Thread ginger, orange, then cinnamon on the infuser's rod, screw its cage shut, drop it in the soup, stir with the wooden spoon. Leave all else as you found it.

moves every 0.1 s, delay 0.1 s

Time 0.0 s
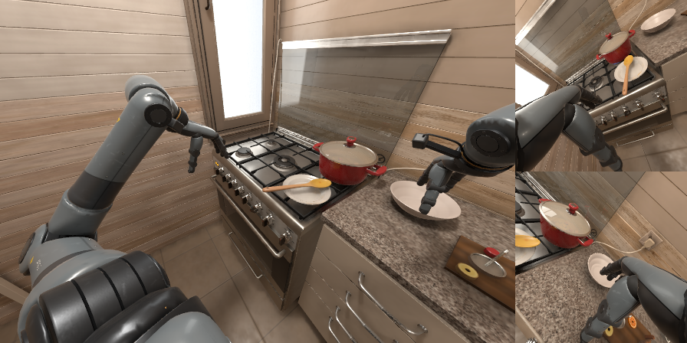C535 R598572325500600500567500574096t517487622i529606624m506607625r482607621e609544223 L460569360501600500433500426096t517513622i529394623m506393625r482393621e396584299 E541534

hold
E491500
E467500
E434500
E401500
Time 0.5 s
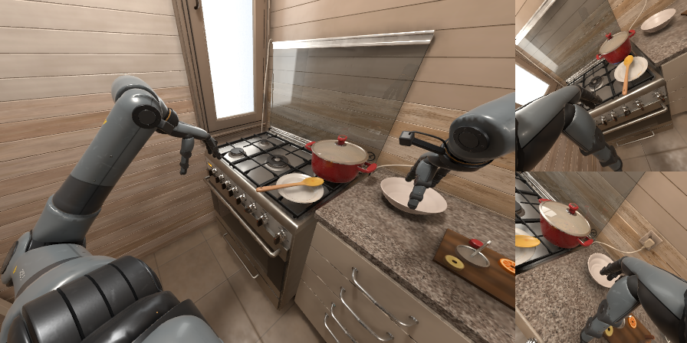C535 R591572332500600500562500579096t517487622i529606624m506607625r482607621e609544232 L450569357501600500439500421096t517513622i529394623m506393625r482393621e391584292 E537534

E377500
E364500
E366500
E382500
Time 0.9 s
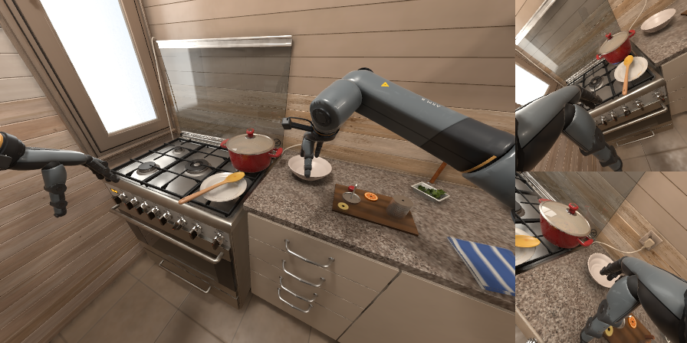C535 R525572365500600500514500599096t517487622i529606624m506607625r482607621e591544288 L390569317500600500486500401096t517513622i529394623m506393625r482393621e372584231 E507534

E412500
E448500
hold
hold
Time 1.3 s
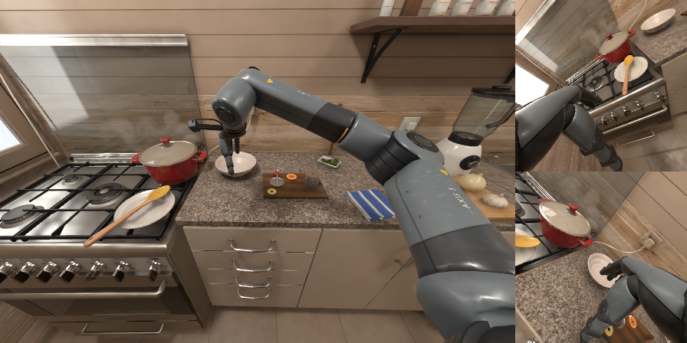C535 R472572367500600500477500597096t517487622i529606624m506607625r482607621e562544318 L364569273500600501523500403096t517513622i529394623m506393625r482393621e378584186 E486534

hold
hold
hold
hold
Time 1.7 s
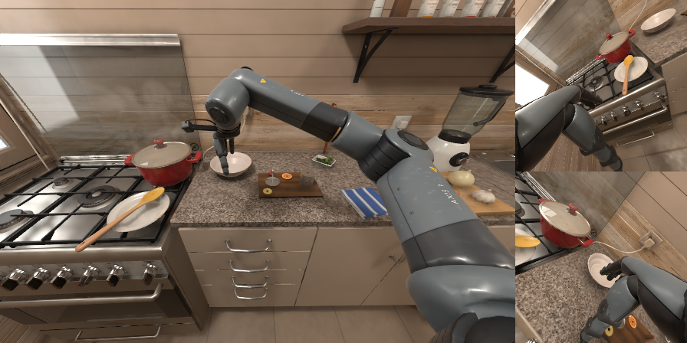C535 R470572366500600500476500597096t517487622i529606624m506607625r482607621e560544319 L364569271500600501525500403096t517513622i529394623m506393625r482393621e379584184 E485534

R500499500 L500499500
R500494500e500494500 L500494500e500494500
R500486500e500486500 L500486500e500486500
R500479500e500480500 L500479500e500480500
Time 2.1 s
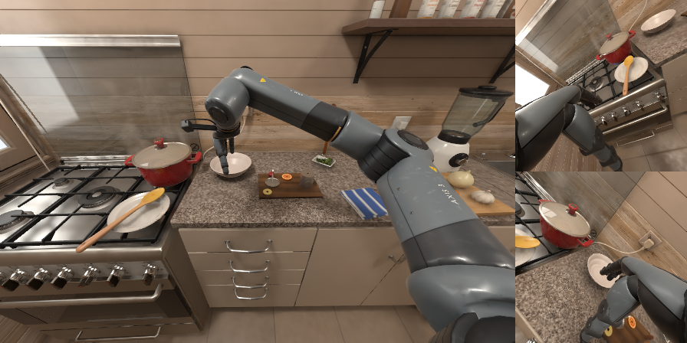C535 R470572366500600500476500597096t517487622i529606624m506607625r482607621e560545319 L364569271500600500525500403096t517513622i529394623m506393625r482393621e379585184 E485534

R501478499e500478500 L501478499e500479500
R501483499e501482500 L501483499e501482499
R500491500e500490500 L500491500e501490499
hold
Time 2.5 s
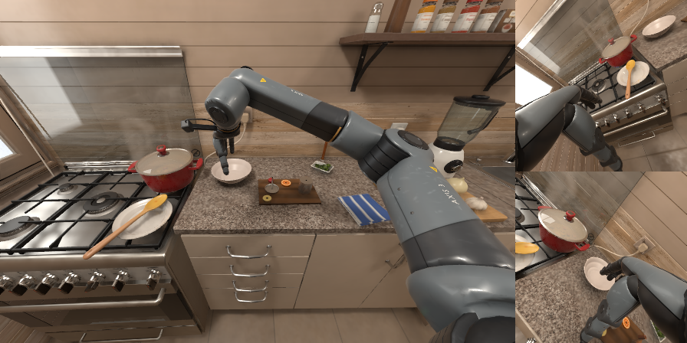C534 R470572366500600500476500597096t517487622i529606624m506607625r482607621e560545319 L364569271500600501525501403096t517513622i529394623m506393625r482393621e379584184 E485534

hold
hold
hold
hold
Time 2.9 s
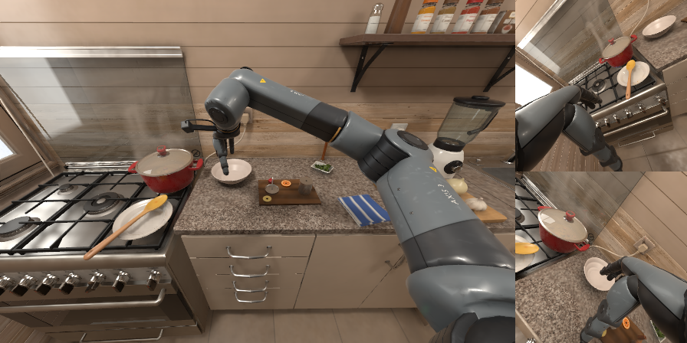C535 R470572366500600500476500597096t517487622i529606624m506607625r482607621e560544319 L364569271500600501525500403096t517513622i529394623m506393625r482393621e379584184 E485534

R500500499
R498501498499500502500
R495502496497500504500
R491503493495500507500e501501500
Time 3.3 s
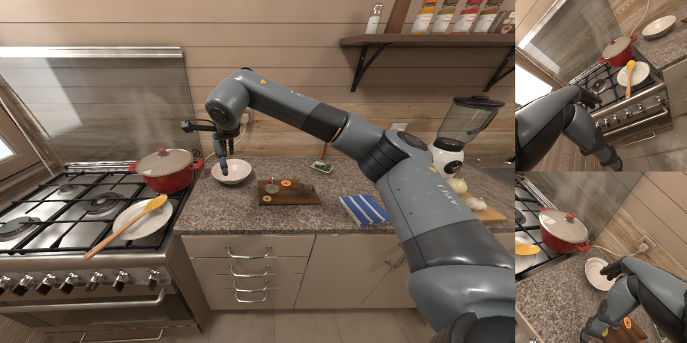C535 R469573365498600499476501597096t517487622i529606623m506607625r482607621e561544319 L364569271500600501525500403096t517513622i529394623m506393625r482393621e379584184 E485534

R488504490493500509500e501501500
R485503487490500512500e502503500
R482502485488501515500e503505500
R480500483486503517500e503505500
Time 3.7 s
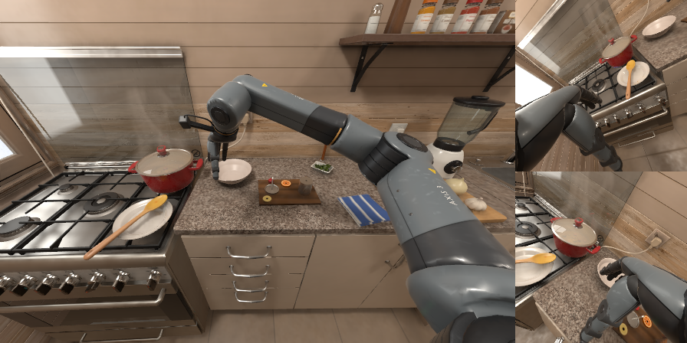C535 R462574360482597486475509596096t517487622i529606623m506607625r482607621e561545319 L364569271500600501525500403096t517513622i529394623m506393625r482393621e379584184 E485534

R478498481483504519500e504506500
R476494480480505521500e504507500
R476489481477506523500e504508500
R476483483473508525500e507509499
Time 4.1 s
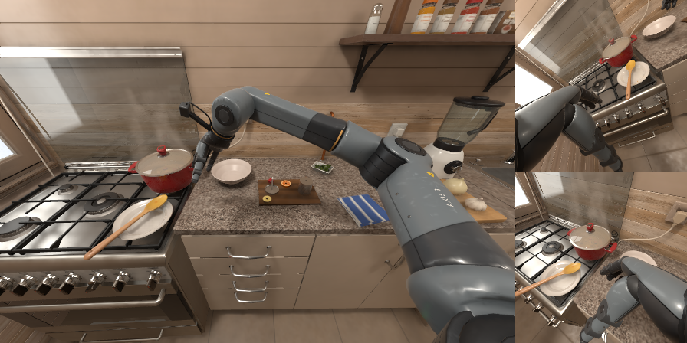C535 R451572351454581464476527593096t517487622i529606623m506607625r482607621e562548319 L364569271500600501525500403096t517513622i529394623m506393625r482393621e379584184 E485534

R478476487471511526500e507509499
R480471493467514527500e507510499
R483467501464515528500e507511499
R488464511461517528500e507512499
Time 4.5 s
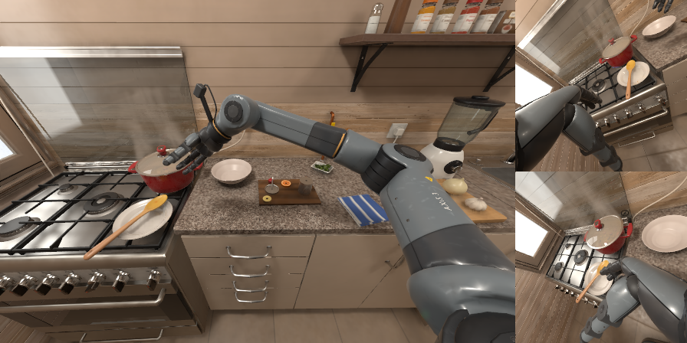C535 R440559346422535449474557578096t517487622i529606623m506607625r482607621e564551319 L364569271500600501525500403096t517513622i529394623m506393625r482393621e379584184 E485534

R495464523458520528500e507512498 Le500499499
R502467535455522528500e508512498 Le500500499
R509473547453523527500e508511498
R518479558449525527500e508510498
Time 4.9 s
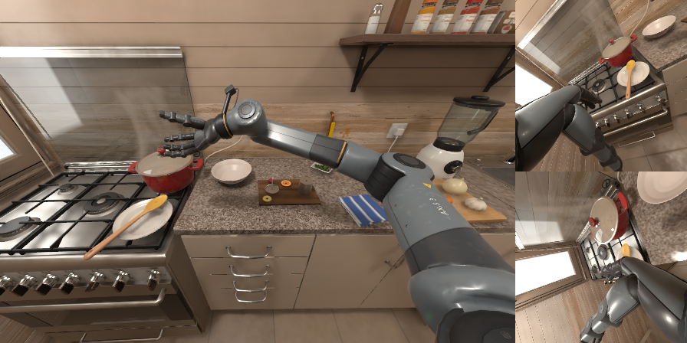C535 R438542359408470475462583541096t517487622i529606623m506607625r482607621e567556318 L364569271500600501525500403096t517513622i529394623m506393625r482393621e379584184 E485534

R528487564445527527500e510510497
R538494567441528528500e514504494
R546505564438528529500
R550517559438528530500
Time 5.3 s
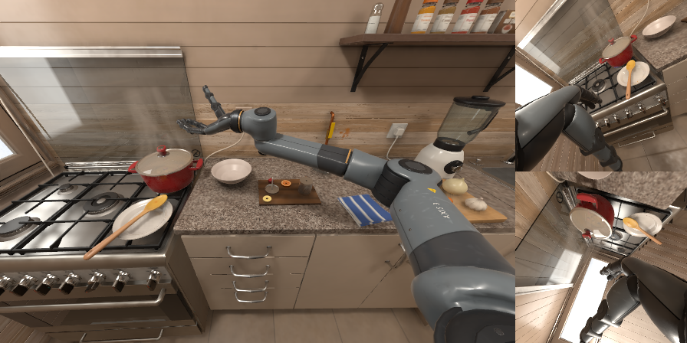C535 R453536389432445549433574491096t517487622i529606623m506607625r482607621e571559317 L364569271500600501525500403096t517513622i529394623m506393625r482393621e379584184 E485534

R547524547442525529500
R536520530449520526500
R524514515457516523500e506490497
R517513505460514520500e504492498 Le500500500
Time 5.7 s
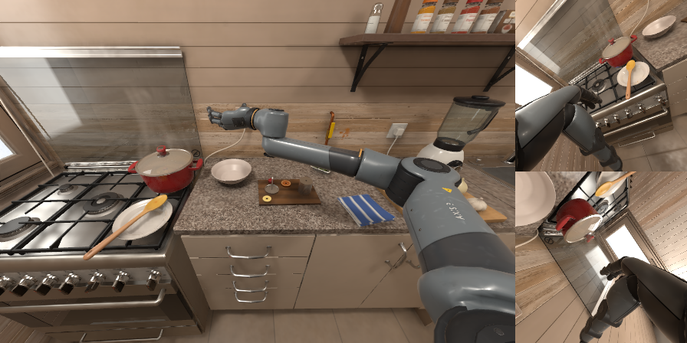C535 R473546409474489596405522477096t517487622i529606623m506607625r482607621e576556314 L364569271500600500525500403096t517513622i529394623m506393625r482393621e379584184 E485534

R515518499460512517500e505490497
R526522501461515516500e509490495
R564526516461525516500e519487489
R608526528463535515500e532484479
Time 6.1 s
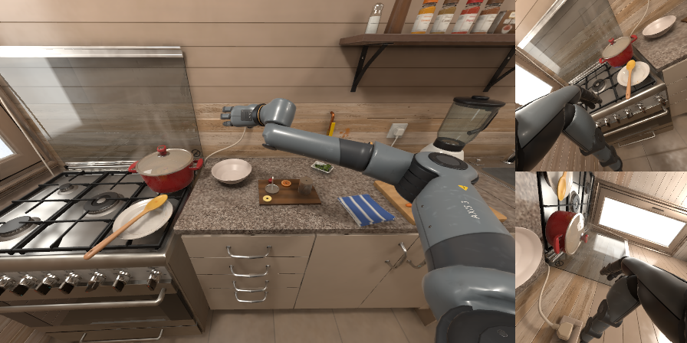C535 R484557410492542591401486498096t517487622i529606623m506607625r482607621e580553313 L364569271500600501525500403096t517513622i529394623m506393625r482393621e379584184 E485534

R631523526466540515500e536485473
R629518512470540516500e534487471
R616513498474537516500e529488472
R602508488478535515500e524488473
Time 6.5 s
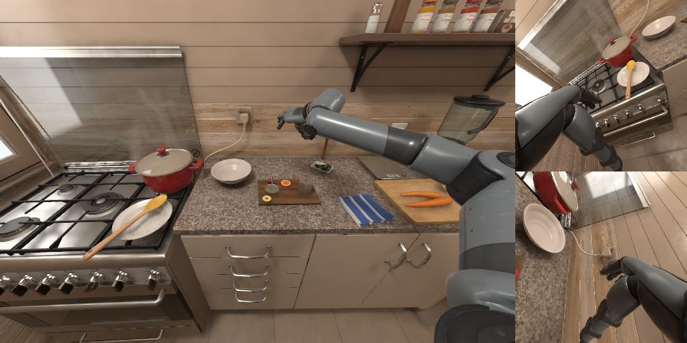C535 R539568416520581555424477561096t517487622i529606623m506607625r482607621e593547302 L363569271500600501525500403096t517513622i529394623m506393625r482393621e378584184 E485534

R590504481481532514500e520489475
R580502477483529514500e517489476
R569501475485526513500
R556500474488523512500
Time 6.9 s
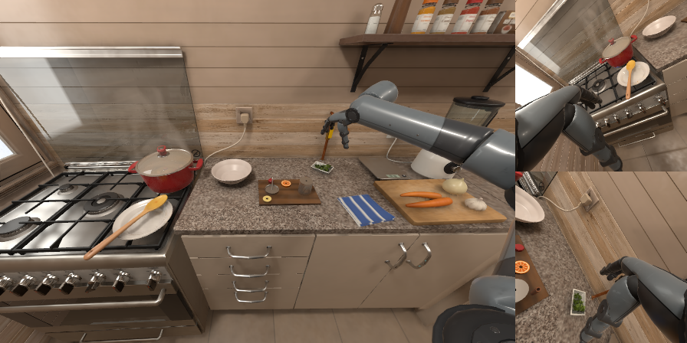C535 R578571406516597520466486593096t517487622i529606623m506607625r482607621e603542290 L364569271500600501525500403096t517513622i529394623m506393625r482393621e379584184 E485534

R545497476490519510500
R536496479492516508500
R527497483494513507500
R520498487496509505500
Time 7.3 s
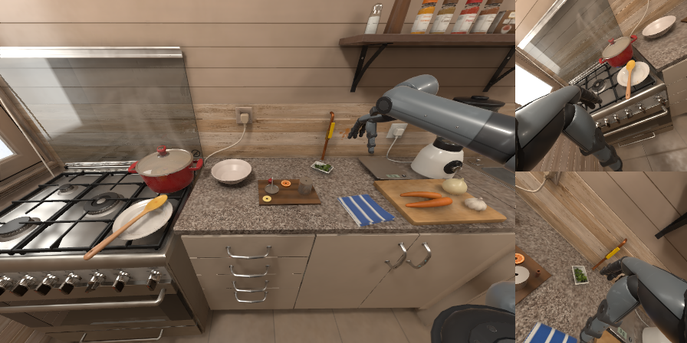C535 R596570395504600504494496600096t517487622i529606623m506607625r482607621e608539282 L364569271500600501525500403096t517513622i529394623m506393625r482393621e379584184 E485534

R513499491497506503500
R506499496
hold
hold
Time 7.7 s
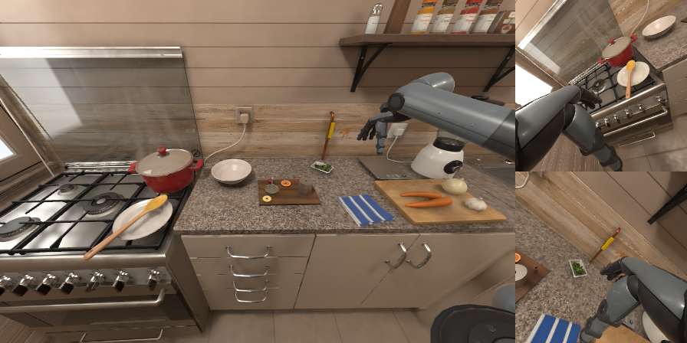C535 R601569392500600500502500600096t517487622i529606623m506607625r482607621e609537279 L364569271500600501525500403096t517513622i529394623m506393625r482393621e379584184 E485534

R500500500
hold
hold
R496500491
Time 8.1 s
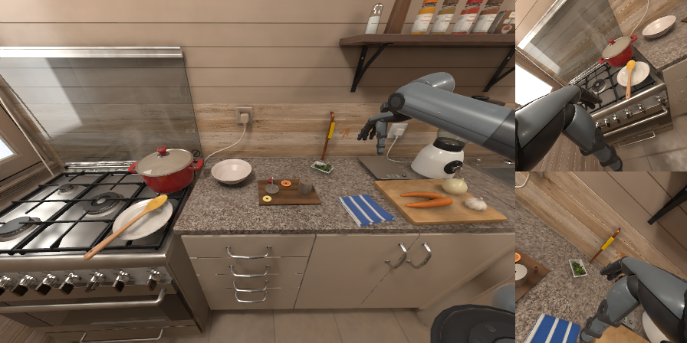C535 R601569392500600500502500600096t517487622i529606623m506607625r482607621e609537279 L364569271500600501525500403096t517513622i529394623m506393625r482393621e379584184 E485534

R491500481
R486499469
R483499462
R482499458499499501500
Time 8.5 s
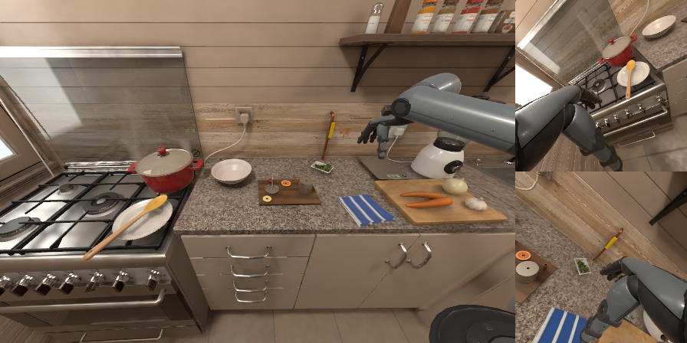C535 R596569382501600501502499600096t517487622i529606623m506607625r482607621e611534271 L364569271500600500525500403096t517513622i529394623m506393625r482393621e379584184 E485534

R482500460
R485501468
R489501477
R495500488
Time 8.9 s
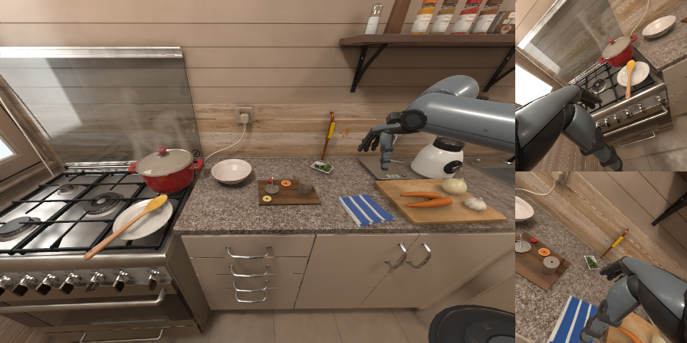C535 R589569367500600500501500600096t517487622i529606623m506607625r482607621e612529256 L364569271500600501525500403096t517513622i529394623m506393625r482393621e379584184 E485534

hold
R500500500
hold
hold
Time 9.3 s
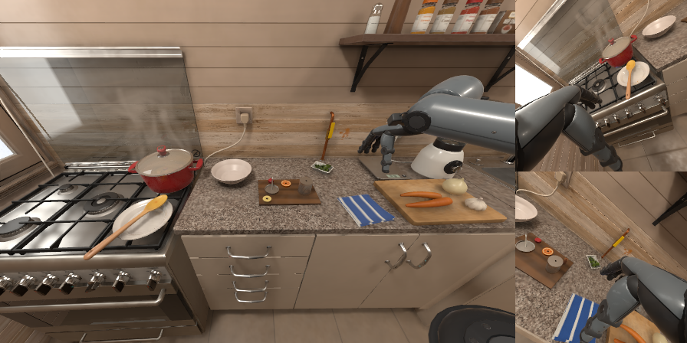C535 R588569364500600500501500600096t517487622i529606623m506607625r482607621e612528253 L364569271500600500525500403096t517513622i529394623m506393625r482393621e379584184 E485534

B500500505
B500500513
B500500523
R499500501 L499500499 B500500532
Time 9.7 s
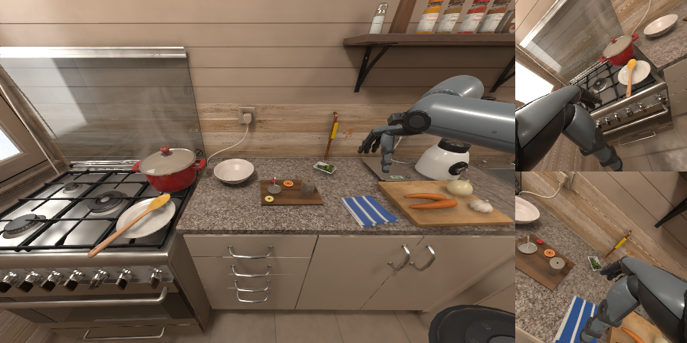C535 R588569365499600500501500600096t517487622i529606623m506607625r482607621e612528252 L364569271500600501525500403096t517513622i529394623m506393625r482393621e378584185 E485534

B500500541
R498500500 B500500549
B500500555
L500500499 B500500561
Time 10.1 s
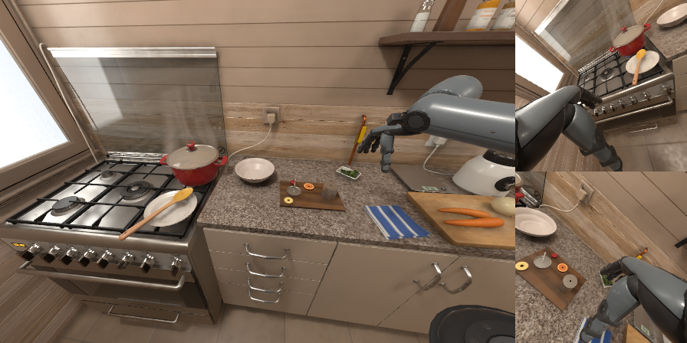C535 R588569365499600500501500600096t517487622i529606623m506607625r482607621e613528251 L363569271500600500525500403096t517513622i529394623m506393625r482393621e378584186 E485534

R500500500500499500500 B500500567
L500500499 B500500573
R499499500 B500500577
B500500579
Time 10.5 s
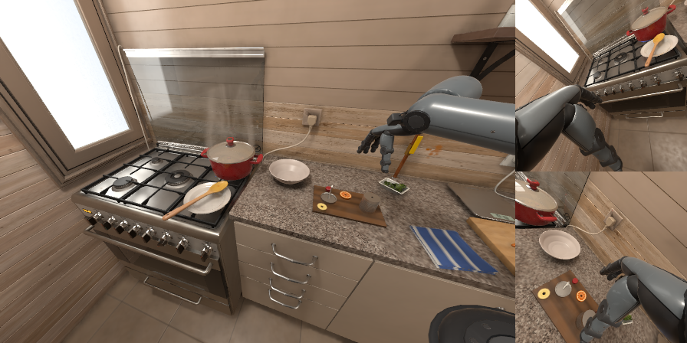C535 R588569365499600500500500600096t517487622i529606623m506607625r482607621e613528250 L363569270500600501525500403096t517513622i529394623m506393625r482393621e378584187 E485534

B500500581
R500500500 B500500581
R500500500 B500500582
B500500580
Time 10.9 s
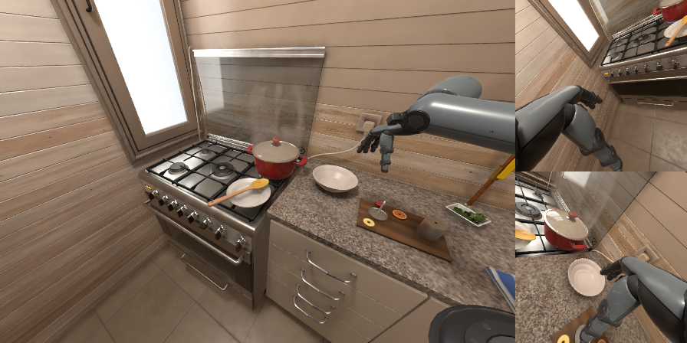C535 R587569365499600500500500600096t517487622i529606623m506607625r482607621e613528250 L363569270500600501525500403096t517513622i529394623m506393625r482393621e378584187 E485534

B500500578
B500500574
B500500570
B500500564
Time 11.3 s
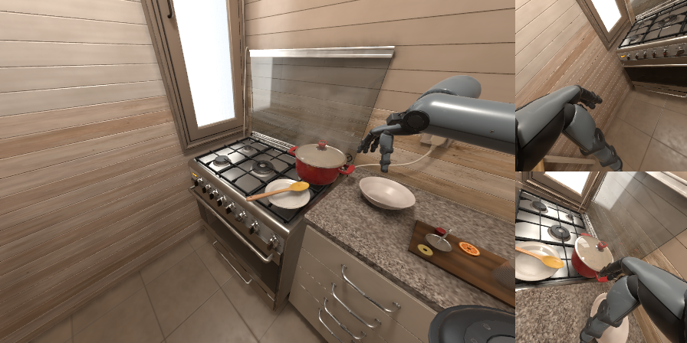C535 R587569365500600500500500600096t517487622i529606623m506607625r482607621e613528250 L363569270500600501525500403096t517513622i529394623m506393625r482393621e379584187 E485534

L500500500 B500500557
R501500499 B500500550
B500500542
B500500534
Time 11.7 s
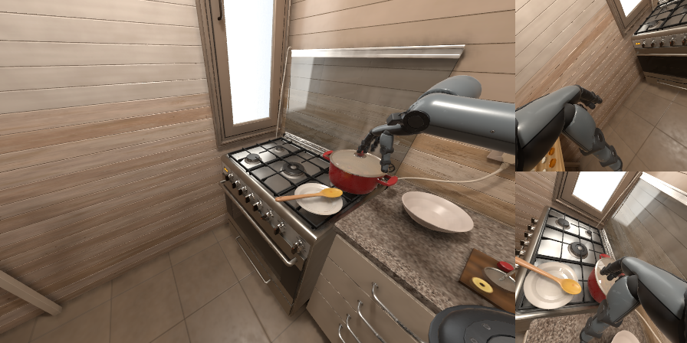C535 R588569365500600500500500600096t517487622i529606623m506607625r482607621e613528251 L363569270500600501525501403096t517513622i529394623m506393625r482393621e379584185 E485534

R502500500 L501500501 B500500525
B500500517
R502500499500501500500 L501499501
L501499501 B504500501
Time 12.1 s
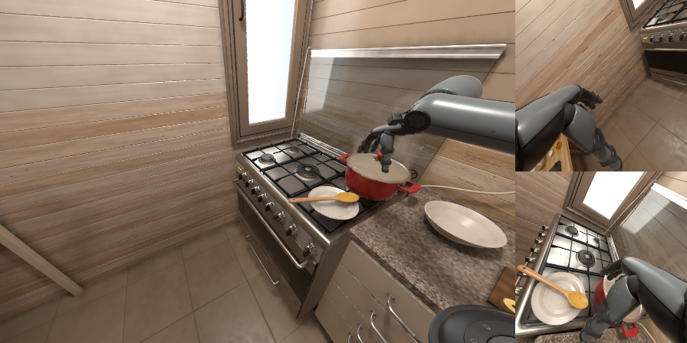C535 R588569365500600500500500600096t517487622i529606623m506607625r482607621e612528253 L363569271500600501525500403096t517513622i529394623m506393625r482393621e379584184 E485534

B513500499
B524500500
B535500500
B545500499
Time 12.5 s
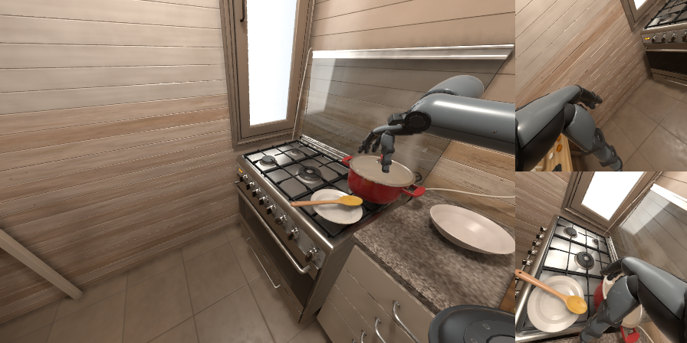C534 R588569365499600500501500600096t517487622i529606623m506607625r482607621e612528252 L363569271500600501525501403096t517513622i529394623m506393625r482393621e379584183 E485534

B552500499
B558500500
B563500500
B565500500
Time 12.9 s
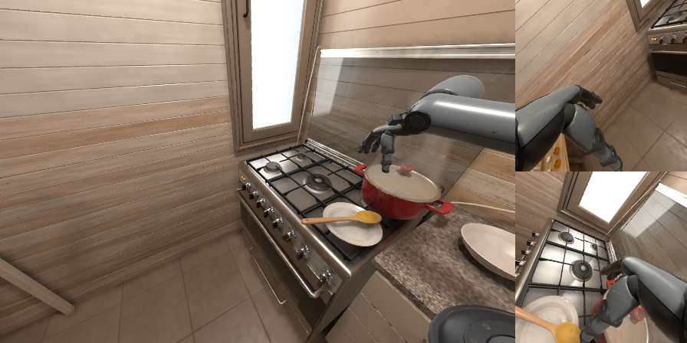C534 R588569365500600500501500600096t517487622i529606623m506607625r482607621e613528250 L364569271500600501525501403096t517513622i529394623m506393625r482393621e380584181 E485534

B565500500
R500500500 B566500500
B562500499
B556500499
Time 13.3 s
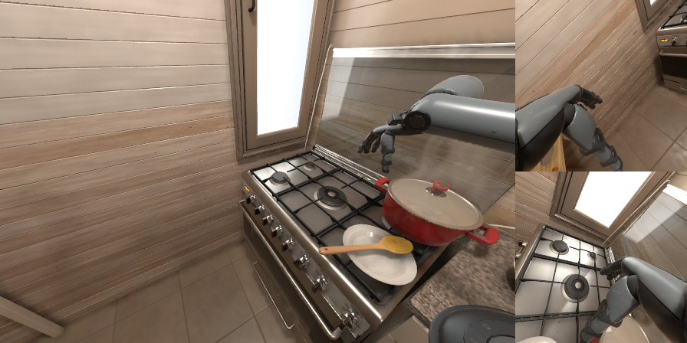C535 R588569365500600500501500600096t517487622i529606623m506607625r482607621e613528249 L364569271500600501525500403096t517513622i529394623m506393625r482393621e380584180 E485534

B549500500
B541500500
B532500500
B522500500
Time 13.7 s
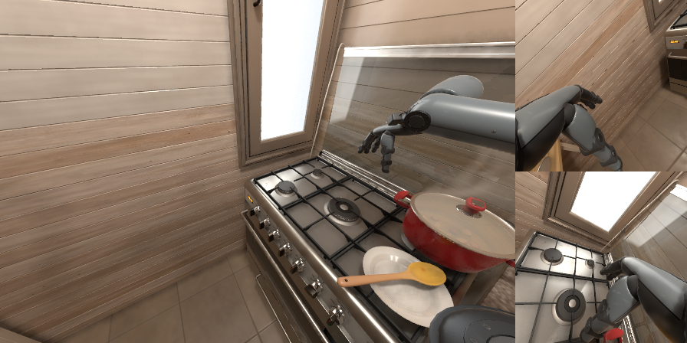C535 R588570364500600499501501600096t517487622i529606623m506607625r482607621e613528251 L364569271500600500525500403096t517513622i529394623m506393625r482393621e380584181 E485534

B511500500
B502500497
B499500491
B499500482
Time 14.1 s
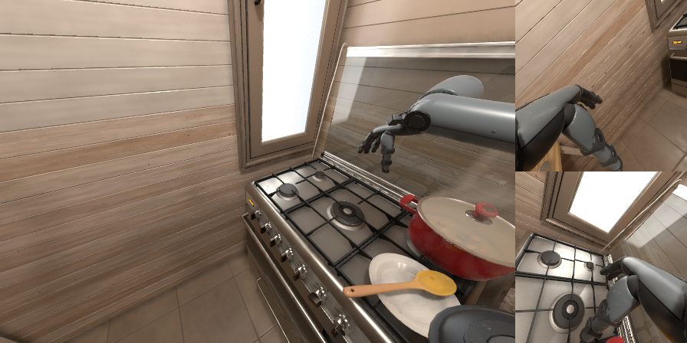C535 R588569364500600499501501600096t517487622i529606623m506607625r482607621e612528253 L364569271500600500525500403096t517513622i529394623m506393625r482393621e379584183 E485534

B500500473
R501502502 B500500465
L501500503 B500500458
B500500452
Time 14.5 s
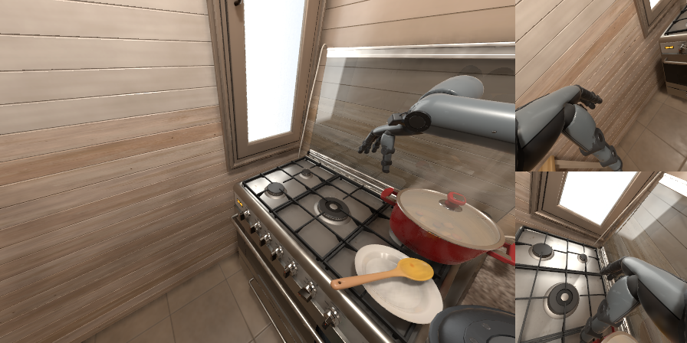C535 R588570364500600500501500600096t517487622i529606623m506607625r482607621e612528254 L364569271500600500525500403096t517513622i529394623m506393625r482393621e380584181 E485534

B500500445
R501499499 B500500440
B500500434
B500500429
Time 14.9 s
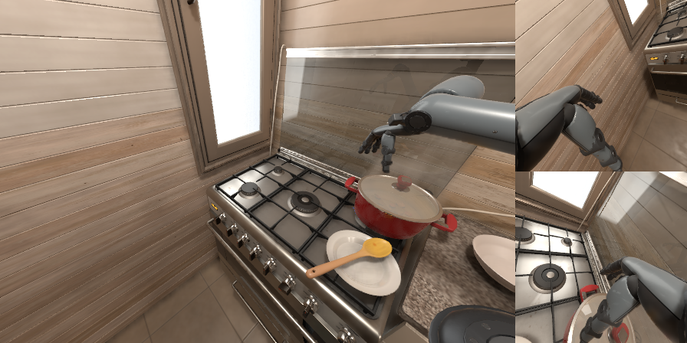C535 R588569364500600500501500600096t517487622i529606623m506607625r482607621e611528256 L364569271500600501525500403096t517513622i529394623m506393625r482393621e380584181 E485534

R501500500 B500500425
L501500500 B500500422
R501500499 B500500420
B500500417
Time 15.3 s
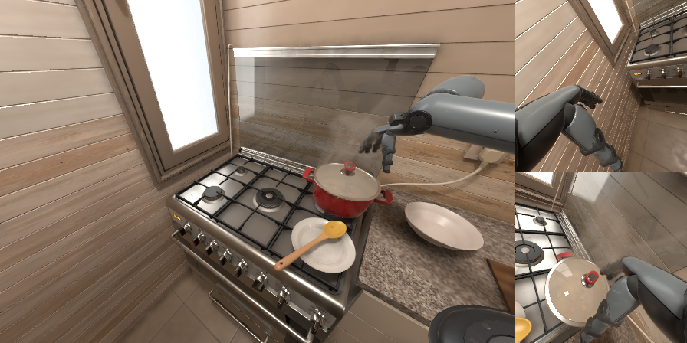C535 R589569364500600500501500600096t517487622i529606623m506607625r482607621e611528256 L364569271500600501525500403096t517513622i529394623m506393625r482393621e380584180 E485534

B500500416
B500500418
B500500419
B500500421
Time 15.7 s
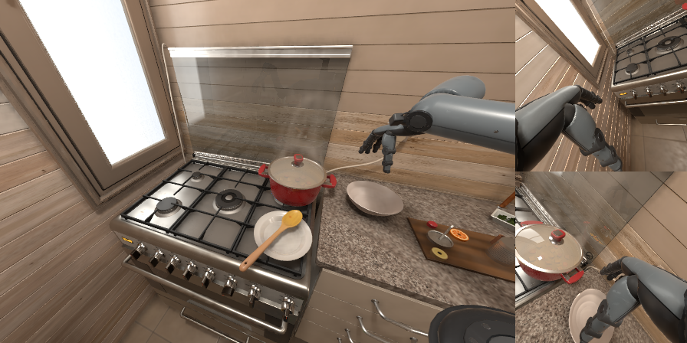C535 R589569364500600500501500600096t517487622i529606623m506607625r482607621e611528256 L364569271500600500525500403096t517513622i529394623m506393625r482393621e380584180 E485534

B500500423
B500500426
B500500430
B500500435
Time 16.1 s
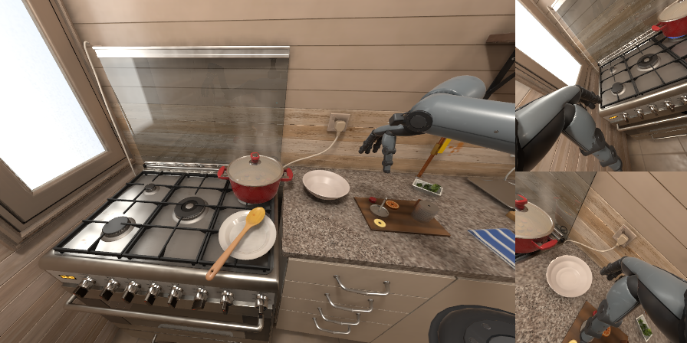C535 R589569364500600500501500600096t517487622i529606623m506607625r482607621e611528255 L364569271500600500525500403096t517513622i529394623m506393625r482393621e380583181 E485534

R499500500 B500500442
B500500448
L499500499 B500500455
B500500462
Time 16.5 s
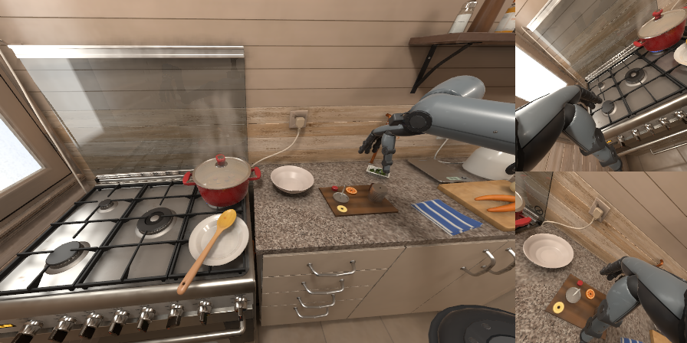C535 R588569364500600500501500600096t517487622i529606623m506607625r482607621e611528254 L364569271500600500525500403096t517513622i529394623m506393625r482393621e379583182 E485534

R499500500 B500500470
B500500478
L500500499 B500500485
R498499501 L499500498
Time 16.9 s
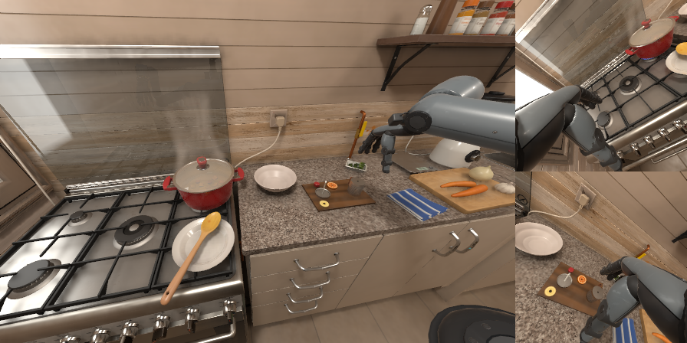C535 R588569364499600500501500600096t517487622i529606623m506607625r482607621e612528253 L364569271500600500525500403096t517513622i529394623m506393625r482393621e379584183 E485534

L499500499
hold
R500500500
hold
